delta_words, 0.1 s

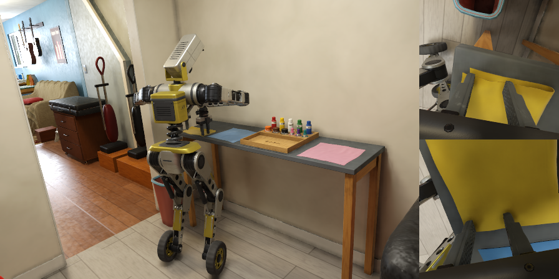R -83 584 2091, 0 100 1, 72 -1 70, 40. L -241 584 2251, 0 100 0, 72 0 70, 41. Base. Camera 598, -3 29 96, 100 9 0

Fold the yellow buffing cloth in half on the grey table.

R up 4 near 1 tipaway 0 open 1 L left 1 up 4 tipaway 0 B500500500
